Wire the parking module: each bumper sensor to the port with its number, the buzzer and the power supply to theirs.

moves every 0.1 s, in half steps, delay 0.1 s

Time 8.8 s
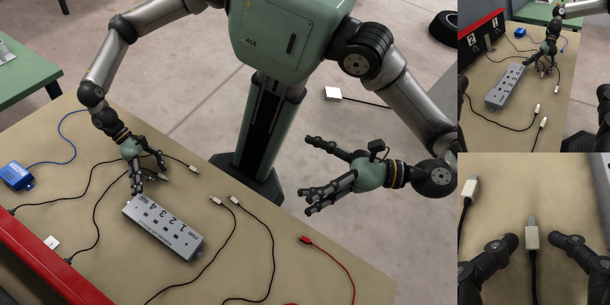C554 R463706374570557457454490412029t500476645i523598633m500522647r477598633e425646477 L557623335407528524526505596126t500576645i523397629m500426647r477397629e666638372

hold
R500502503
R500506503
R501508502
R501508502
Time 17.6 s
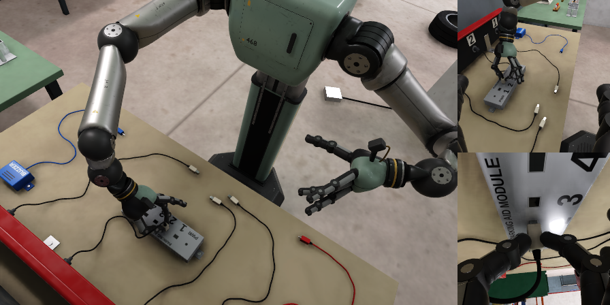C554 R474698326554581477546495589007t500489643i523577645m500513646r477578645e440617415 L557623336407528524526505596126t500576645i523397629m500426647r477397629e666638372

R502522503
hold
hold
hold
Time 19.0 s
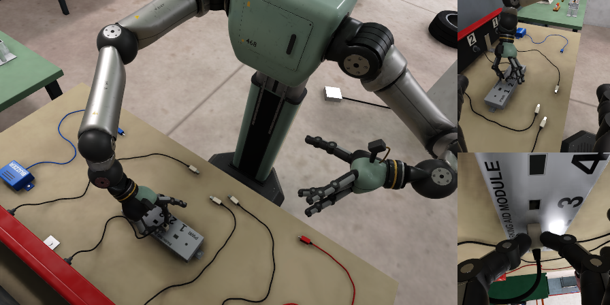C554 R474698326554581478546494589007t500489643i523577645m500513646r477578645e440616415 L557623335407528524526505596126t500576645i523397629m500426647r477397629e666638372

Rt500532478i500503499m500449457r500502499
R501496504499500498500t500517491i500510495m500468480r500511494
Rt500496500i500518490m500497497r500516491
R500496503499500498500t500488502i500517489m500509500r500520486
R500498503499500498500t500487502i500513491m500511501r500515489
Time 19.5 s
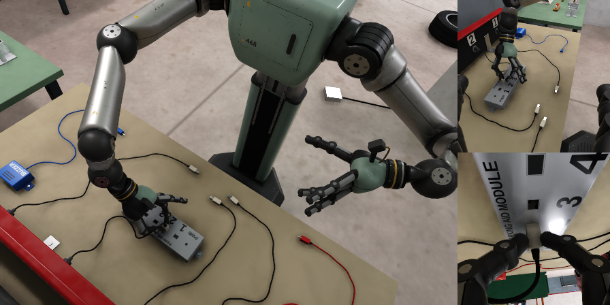C554 R474698326554581477546494589011t500485643i523590638m500514646r477591639e440617415 L557623335407528524526505596126t500576645i523397629m500426647r477397629e666638372

R500498503499500498500t500489502i500509493m500511501
R498500504t500495501m500504501
R498496504499500498500t500499500i500504497
R495484507t500501500m500498500
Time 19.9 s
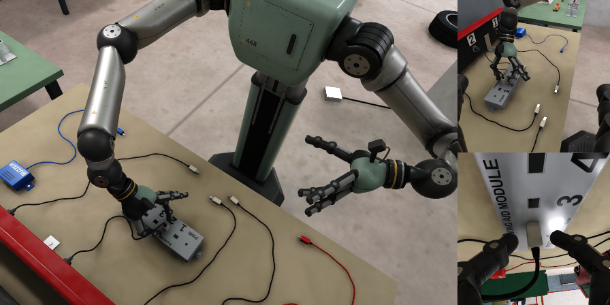C554 R474698326555580477546494589032t500475645i523601630m500524647r477603629e439617415 L557623335407528524526505596126t500576645i523397629m500426647r477397629e666638372

R490468510
R485450520
R482436529502502499500
R481428548511516494500
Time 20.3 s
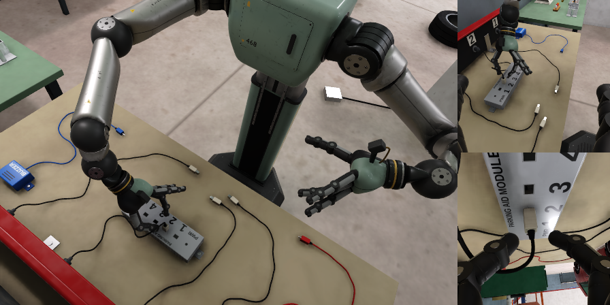C554 R472690329556580477546494589029t500476645i523603629m500523647r477603629e436614418 L557623335407528524526505596126t500576645i523397629m500426647r477397629e666638372

R486428564520536487500e445486569
R492444575534558476500e447508585
R498460578545576467500e455528589
R502476577552584462500e463538590
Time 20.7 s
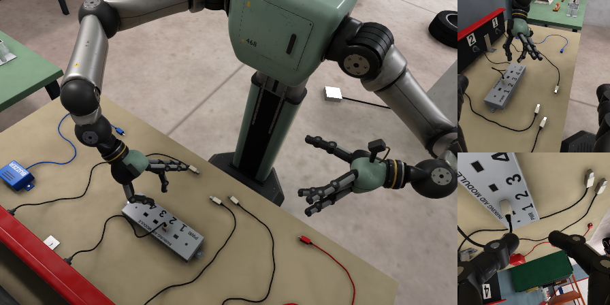C554 R469677342557577473570471565029t500476645i523603629m500523647r477603629e425612433 L557623335407528524526505596126t500576645i523397629m500426647r477397629e666638372

R505488575555586460500
R508498572555586457500
R510504571556584454500
R513510571557584453500
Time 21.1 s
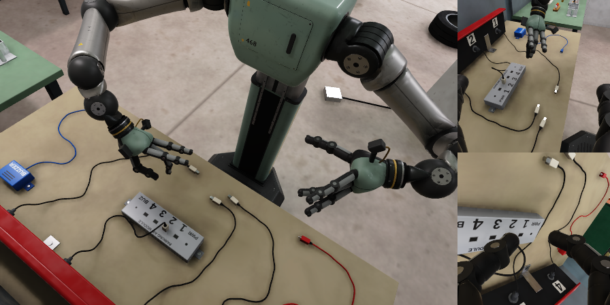C554 R471675357560572465576435496029t500476645i523603629m500523647r477603629e418620454 L557623335407528524526505596126t500576645i523397629m500426647r477397629e666638372

R514516570557582450500
R515522565556580448500
R516528563556578448500
R519534564557578446500e506512586
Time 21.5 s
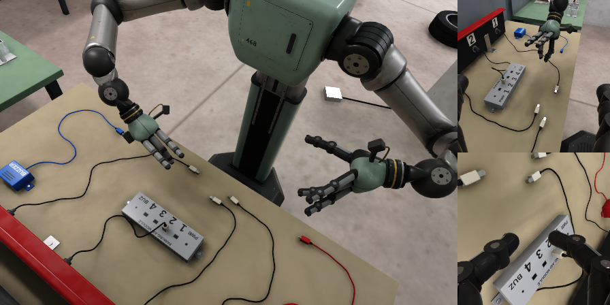C554 R474678371562566458527431433029t500476645i523603629m500523647r477603629e417628473 L557623335407528524526505596126t500576645i523397629m500426647r477397629e666638372

R521542562557576443500
R522550557554570445500
R522558551551564448500
R524562540536548459500
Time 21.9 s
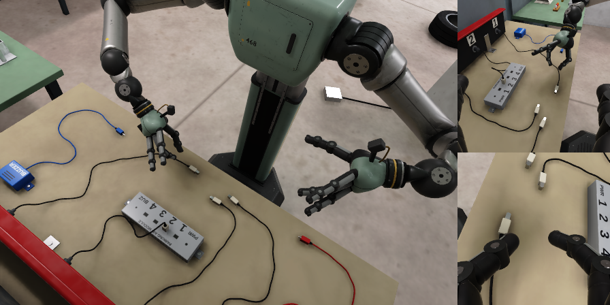C554 R478688384562560450461468414029t500476645i523603629m500523647r477603629e419631491 L557623335407528524526505596126t500576645i523397629m500426647r477397629e666638372

R522564528523530474500
R515556513510514487500
R511542504
R506522501500500500500
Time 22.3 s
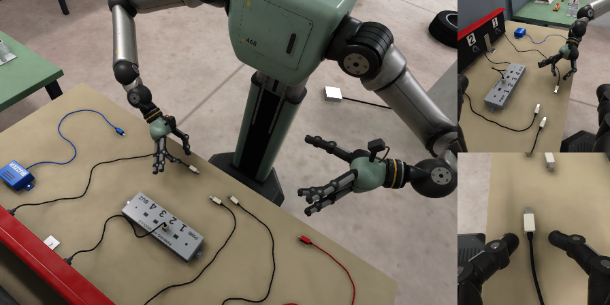C554 R482701388563557446441490420029t500476645i523603629m500523647r477603629e422635497 L557623335407528524526505596126t500576645i523397629m500426647r477397629e666638372

hold
hold
hold
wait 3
R503500500
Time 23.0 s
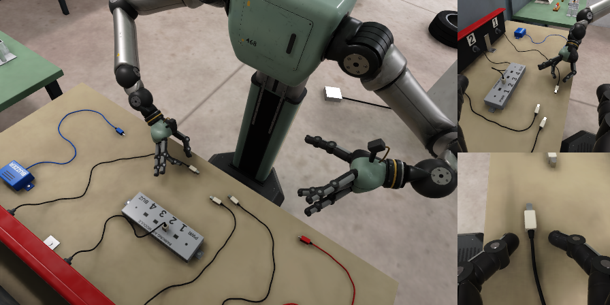C554 R483703388562557447441489420029t500476645i523603629m500523647r477603629e423637497 L557623335407528524526505596126t500576645i523397629m500426647r477397629e666638372

hold
hold
R498498501
R500498500
R508500497500496500500
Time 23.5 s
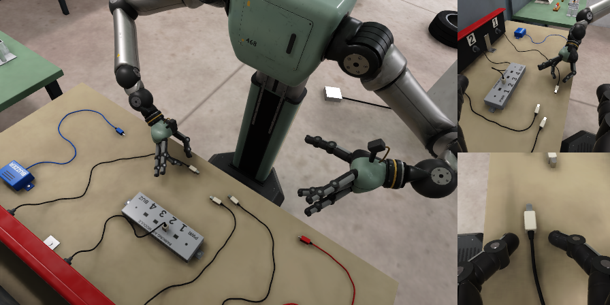C554 R483703388562557447441489420029t500476645i523603629m500523647r477603629e423637497 L557623335407528524526505596126t500576645i523397629m500426647r477397629e666638372

R514504492500494500500
R519510488500496500500
R519514485500498500500
R519516488500498500500
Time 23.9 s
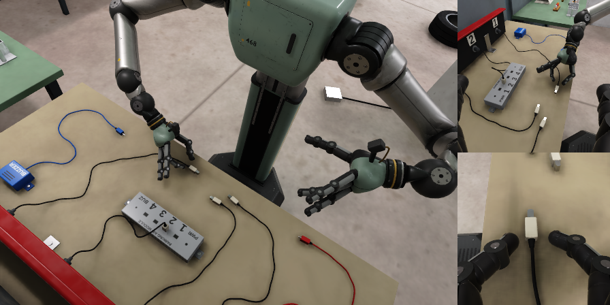C554 R486705385564557449444490418029t500476645i523603629m500523647r477603629e424640494 L557623335407528524526505596126t500576645i523397629m500426647r477397629e666638372

R517516492
R512516496
R508514497
R503508500
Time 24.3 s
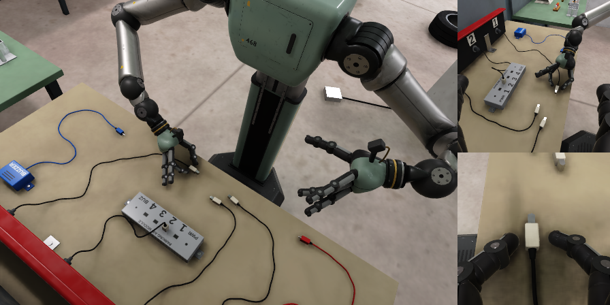C554 R489708383565557449444490418029t500476645i523603629m500523647r477603629e425644490 L557623335407528524526505596126t500576645i523397629m500426647r477397629e666638372

hold
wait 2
Rt500503500m500496500
R500500503t500504500m500495500
Rt500504500m500495500
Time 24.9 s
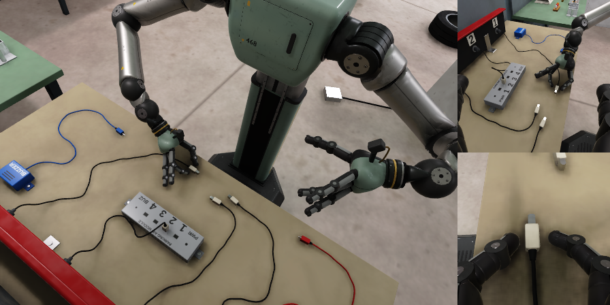C554 R489708383565557449444490418027t500477645i523603629m500522647r477603629e425644490 L557623335407528524526505596126t500576645i523397629m500426647r477397629e666638372

Rt500505500m500495500
Rt500504500m500495500
Rt500504500m500495500
Rt500504500m500495500
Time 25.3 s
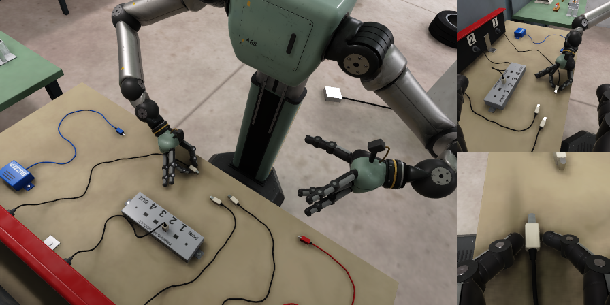C554 R489709383565557449444490418017t500481645i523603629m500516647r477603629e425644490 L557623335407528524526505596126t500576645i523397629m500426647r477397629e666638372

Rt500505500m500495500
Rt500507497i500499501m500488495
Rt500523488i500497503m500465478r500497503
Rt500529483i500493506m500457468r500493506
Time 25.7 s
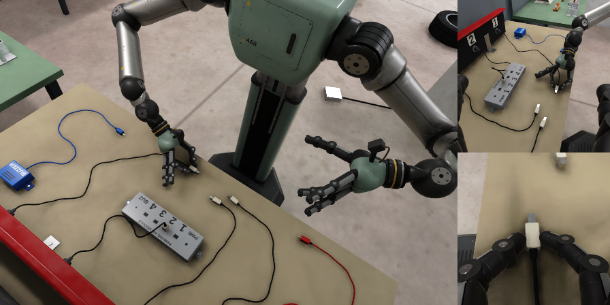C554 R489709383565557449444490418011t500484645i523603629m500513647r477603629e425644490 L557623335407528524526505596126t500576645i523397629m500426647r477397629e666638372

Rt500523487i500492506m500464476r500492506
Rt500519491i500493506m500470483r500493506
Rt500518492i500494505r500494505
Ri500493504r500493504
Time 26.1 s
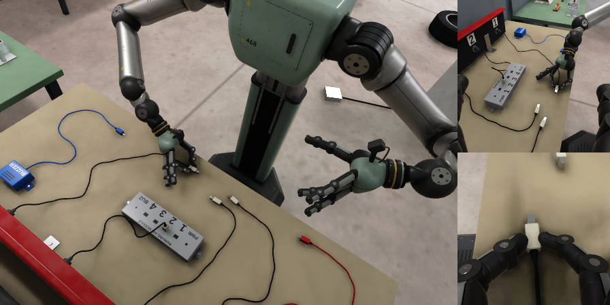C554 R489709383564557449444490418008t500486644i523595636m500512646r477595636e425644490 L557623335407528524526505596126t500576645i523397629m500426647r477397629e666638372

hold
R500496500
R500484500t500523488i500502499m500465478r500501499
R500466500498498501500t500527485m500460472
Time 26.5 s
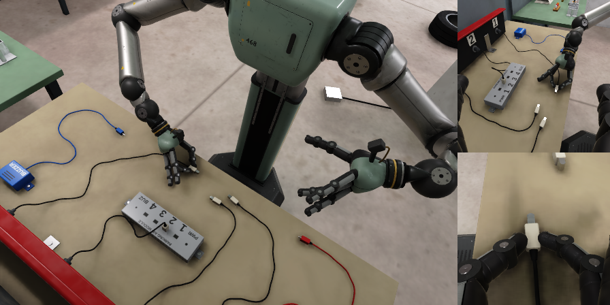C554 R489708383564557449444489418009t500485644i523584643m500511646r477586642e425644490 L557623335407528524526505596126t500576645i523397629m500426647r477397629e666638372

R498446491492490509500r500504498
R496434482482478519500t500521490i500501499m500467480r500503498e482472476
R495426468469462532500t500518491m500470483r500503498
R496424455458448543500t500518492i500501499
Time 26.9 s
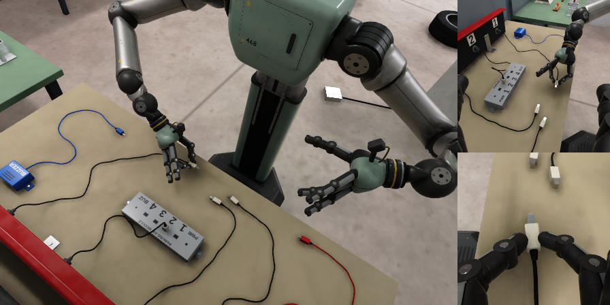C554 R489698381564558450452480415008t500486644i523588641m500511646r477586642e423640488 L557623335407528524526505596126t500576645i523397629m500426647r477397629e666638372

R495432445453440547500t500521490i500498501m500467480r500499500
R493440439447434549500t500525487i500497502m500462475
R495450438447430549500t500529484m500457469r500498501
R494458437447430549500t500532480m500454463r500496502
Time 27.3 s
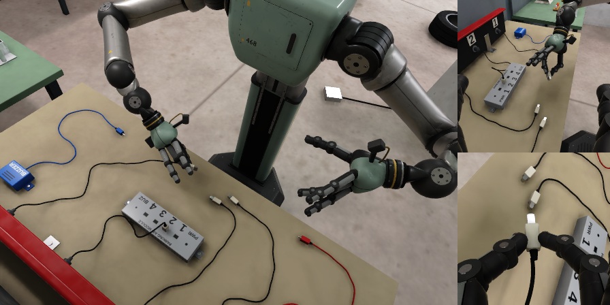C554 R488684369564564456503441419008t500485644i523586642m500511646r477585642e420635473 L557623335407528524526505596126t500576645i523397629m500426647r477397629e666638372

R492464435447426549500t500535477i500500499m500450457
R494470434446426547500t500538473i500501499m500448450e506454407
R493476432446424545500t500537474i500499500r500497501
R491484433448424543500i500496502
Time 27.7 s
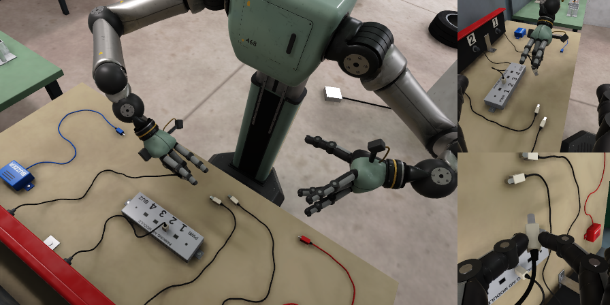C554 R486677355561570463560429465007t500486643i523584642m500511646r477582643e420627453 L557623335407528524526505596126t500576645i523397629m500426647r477397629e666638372

R494490434449422542500r500497501
R494498434451420541500
R494506431450418539500i500497501m500447450r500498501
R493514432450418537500
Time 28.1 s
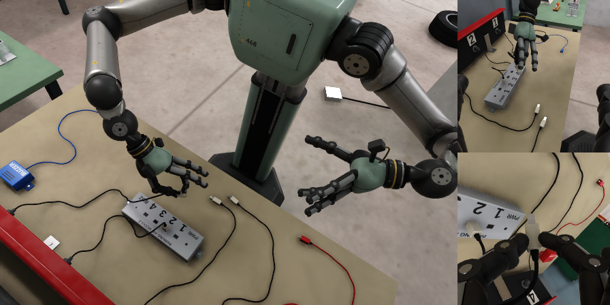C554 R484675340558576470581451533007t500487643i523581644m500512646r477579645e425617434 L557623335407528524526505596126t500576645i523397629m500426647r477397629e666638372

R494526437453422534500
R493538445459432529500
R495550458474454518500
R495556471486478508500
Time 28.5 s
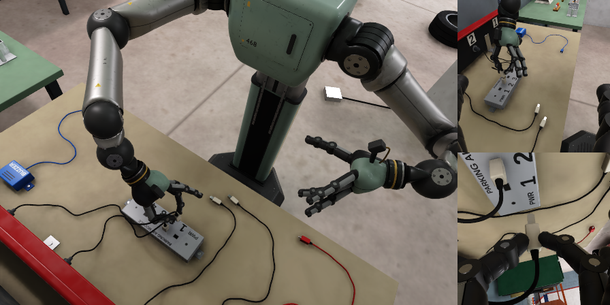C554 R483681326554581476554488583007t500487643i523578645m500512646r477577645e436609417 L557623335407528524526505596126t500576645i523397629m500426647r477397629e666638372

R497552487495494504500t500535476i500499501m500449454
R498538497t500531481i500496502m500453463r500497501
R500518503t500526485i500493503m500459471r500494502
R500504503t500521490i500495502m500465479r500494502
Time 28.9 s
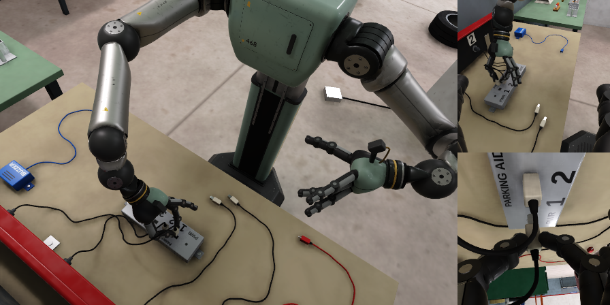C554 R482692321553581477546495589008t500487643i523577646m500512646r477577645e443612412 L557623335407528524526505596126t500576645i523397629m500426647r477397629e666638372

Rt500518492m500470483r500498501
Ri500502499r500502499
R501500504
R501504504i500503498r500504499
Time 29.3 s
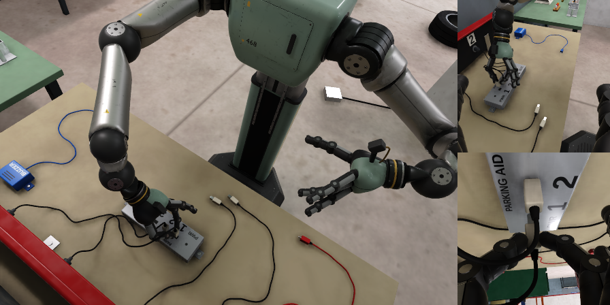C554 R482692321553582477546495589009t500486644i523573647m500512646r477573647e443613412 L557623335407528524526505596126t500576645i523397629m500426647r477397629e666638372

R500510503
R500514503
R500516503
R500516503
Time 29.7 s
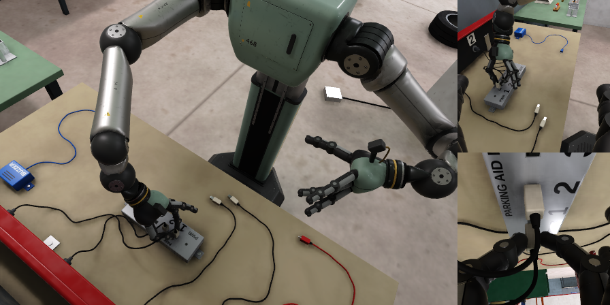C554 R482695321553582477546495589009t500486644i523576645m500512646r477577646e443614411 L557623335407528524526505596126t500576645i523397629m500426647r477397629e666638372

R501514504
R501512504t500523489i500502500m500464478r500501499
Rt500527485m500460472
Rt500530482m500455466
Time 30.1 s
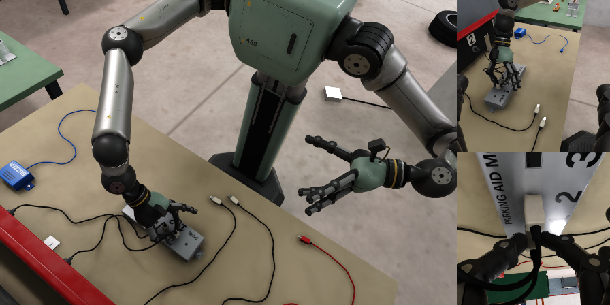C554 R482697321553581476546496589008t500486644i523577645m500512646r477577646e444615411 L557623335407528524526505596126t500576645i523397629m500426647r477397629e666638372

Rt500533479m500452460
Rt500537473m500447450
R501508504
R501512504t500537474m500447451
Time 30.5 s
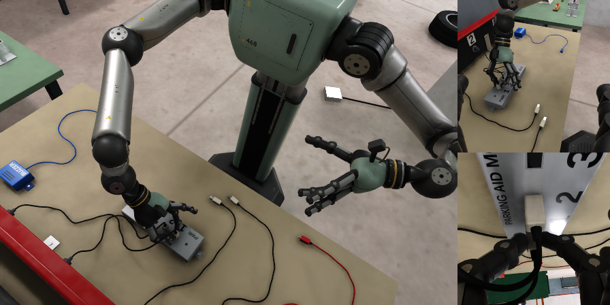C554 R482697321553581477546495589007t500487643i523578645m500512646r477578645e444615411 L557623335407528524526505596126t500576645i523397629m500426647r477397629e666638372

R501516502
R501520502500500500500
R502524503
R502526503
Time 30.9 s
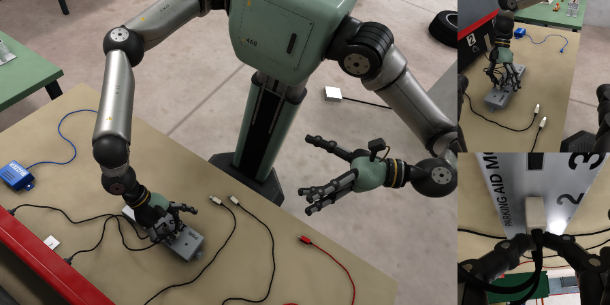C554 R482698321553581476546496589007t500488643i523578645m500512646r477578645e445616411 L557623336407528524526505596126t500576645i523397629m500426647r477397629e666638372

R501524502
R502522503
hold
R502522503
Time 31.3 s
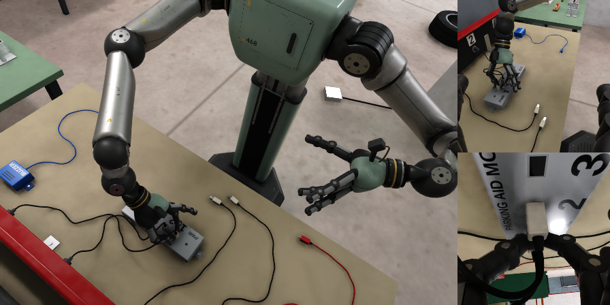C554 R482699321554581476546496589007t500488642i523578645m500512646r477578645e445617410 L557623336407528524526505596126t500576645i523397629m500426647r477397629e666638372

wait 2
R502516503
R501510504
R501506504
R501500504
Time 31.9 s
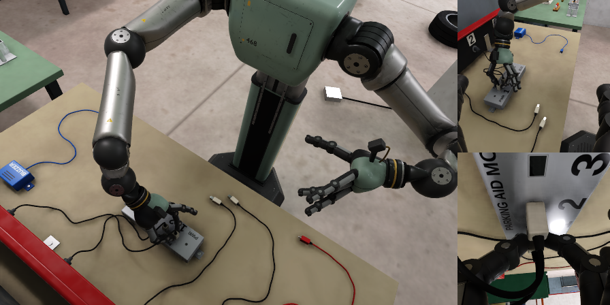C554 R482699321554581476546495589007t500488642i523578645m500512646r477578645e445616410 L557623335407528524526505596126t500576645i523397629m500426647r477397629e666638372

R501498504
R501496504
hold
hold
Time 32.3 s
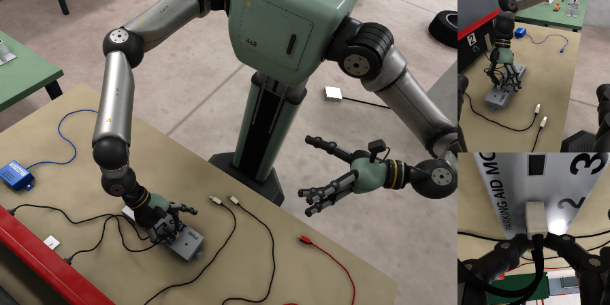C554 R482699321553581477546495589007t500488643i523578645m500512646r477578645e444616411 L557623335407528524526505596126t500576645i523397629m500426647r477397629e666638372

Rt500532479i500498500m500450458r500498501
Rt500528484i500496502m500455467r500494503
R501496504t500523489i500494502m500461475r500493503
R502496506t500518492m500468482r500496502
R501496504t500517492i500499500m500469483r500501499
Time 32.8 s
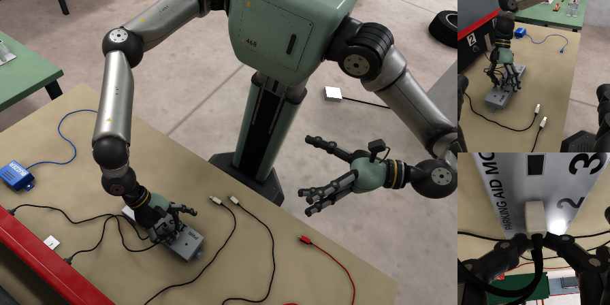C554 R482699321553581477546495589008t500487643i523575647m500512646r477573647e444616411 L557623335407528524526505596126t500576645i523397629m500426647r477397629e666638372

Rt500522489i500503499m500464478r500503498
Rt500526486i500504498m500459472r500504498
Rt500527484i500504498m500457469r500504499
Rt500520490i500509496m500467480r500509496
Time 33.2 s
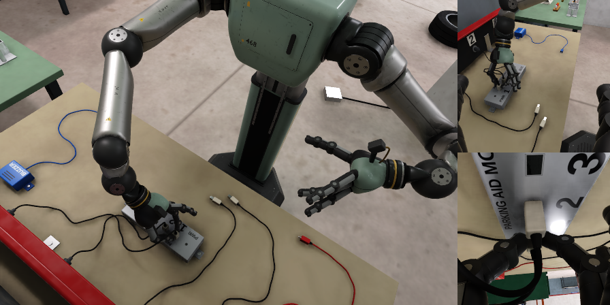C554 R482698321553581477546495589008t500486644i523575646m500512647r477574646e444616411 L557623335407528524526505596126t500576645i523397629m500426647r477397629e666638372

R501498504499500498500t500503498i500514493m500490494r500517491
Rt500491501i500519489m500508500r500519489
R501498504499500498500t500490501m500511500r500516489
R500498503499500498500t500490501i500512491m500512500r500511492
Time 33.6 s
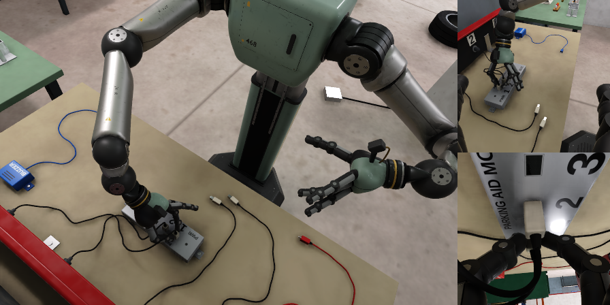C554 R482698321554581476546495589012t500484644i523589639m500513646r477591638e443616412 L557623335407528524526505596126t500576645i523397629m500426647r477397629e666638372

R498498504499500498500t500494501i500509493m500507500r500504496
R498498504499500498500t500498500i500506495m500502500
R498496504r500504496
R493484508m500499500r500504496
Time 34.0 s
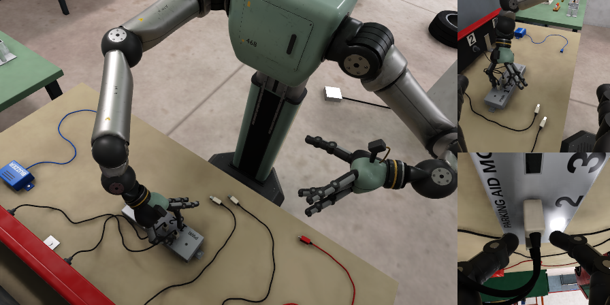C554 R483698321555580476546496589031t500475645i523602630m500524646r477597634e443617412 L557623335407528524526505596126t500576645i523397629m500426647r477397629e666638372

R489470511r500504497
R478454520
R469444532
R455440550503504498500r500504496e452464545
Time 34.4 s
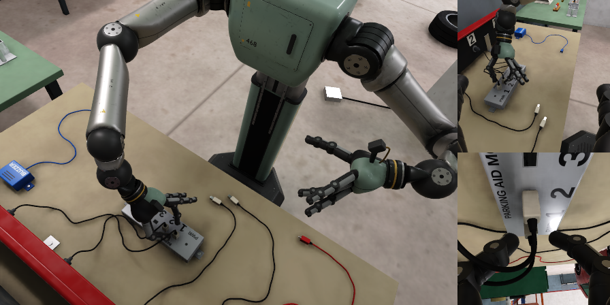C554 R480692323555580475546496589030t500476644i523603629m500523646r477598633e439614415 L557623335407528524526505596126t500576645i523397629m500426647r477397629e666638372

R445440566508514494500
R436446583519532485500r500504496
R431456594528550478500r500502498
R431468597537562473500
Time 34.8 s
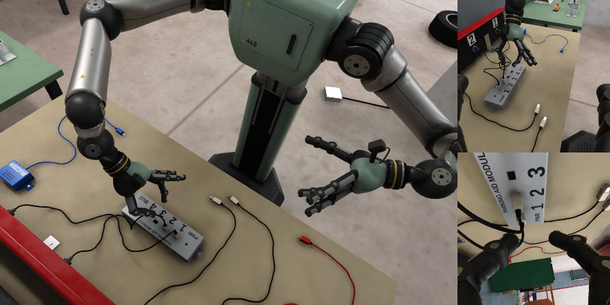C554 R469680336555579474556487582030t500476644i523603629m500523646r477599632e427608430 L557623335407527524526505596126t500576645i523397629m500426647r477397629e666638372

R433478596539566469500
R434486597543568467500
R435492599544568466500r500503498
R440496595544568466500
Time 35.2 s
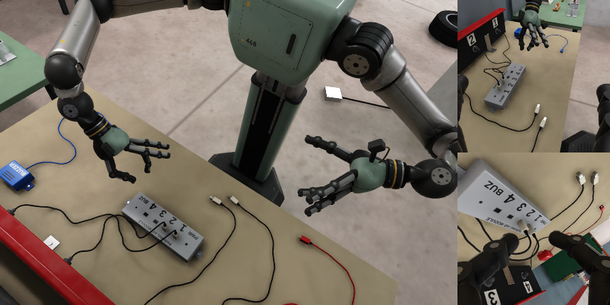C554 R454675357558575469580454539030t500476644i523603629m500523646r477598633e416612454 L557623335407528524526505596126t500576645i523397629m500426647r477397629e666638372

R440502595546568464500r500504496
R440506595548570460500r500503497
R441510594546570459500e500496594
R443514593546568459500
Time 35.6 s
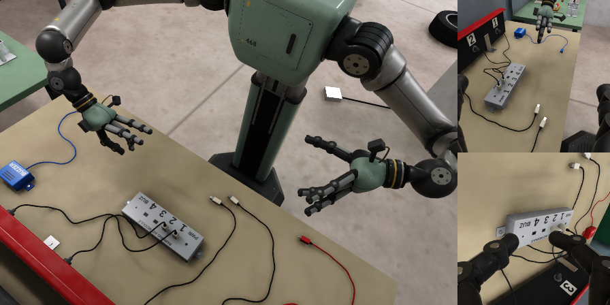C554 R441675377560571463568430478030t500476644i523603629m500523646r477601630e414615477 L557623335407528524526505596126t500576645i523397629m500426647r477397629e666638372

R444518594548568455500
R446522590548566455500
R446528590550566453500
R449532591549564452500
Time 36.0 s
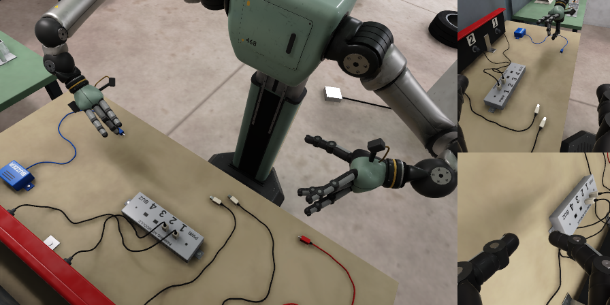C554 R428679396562565456521432429030t500476644i523603629m500523646r477602629e415613495 L557623335407528524526505596126t500576645i523397629m500426647r477397629e666638372

R451538587546562451500
R454546581546560451500
R461554576544556453500
R473558559534540466500
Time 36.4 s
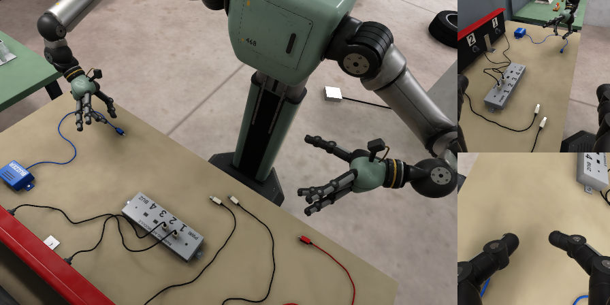C554 R417687415562559449462466414030t500476644i523603629m500523646r477602629e418612506 L556623336407528524526505596126t500576645i523397629m500426647r477397629e666638372

R483560544521526478500
R494552522510512490500
R502540509
R504522502
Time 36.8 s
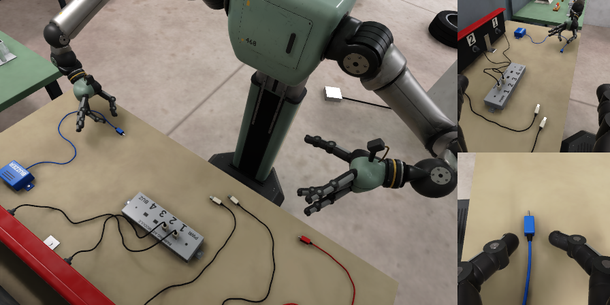C554 R412700424562557446440490421030t500476644i523603629m500523646r477602629e419616506 L556623335407528524526505596126t500576645i523397629m500426647r477397629e666638372

R503506500
hold
hold
hold
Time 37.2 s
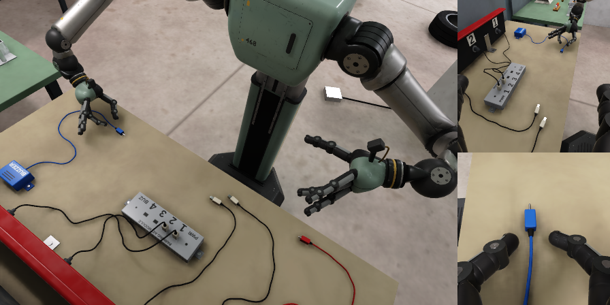C554 R413703424562557446440490420030t500476644i523603629m500523646r477602629e419617505 L556623335407528524526505596126t500576645i523397629m500426647r477397629e666638372

hold
R503498500
R503500498
hold
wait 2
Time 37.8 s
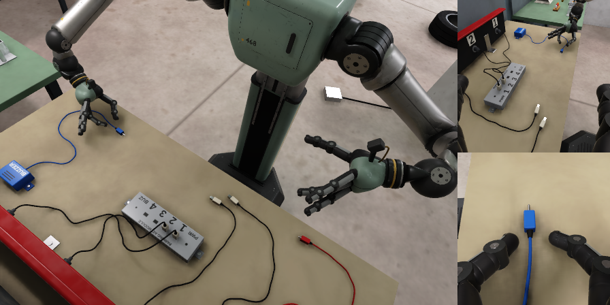C554 R413703424562557446440490420030t500476644i523603629m500523646r477602629e419617505 L556623335407528524526505596126t500576645i523397629m500426647r477397629e666638372

R510500497
R517504492
R521508488
R522510486
R520516487
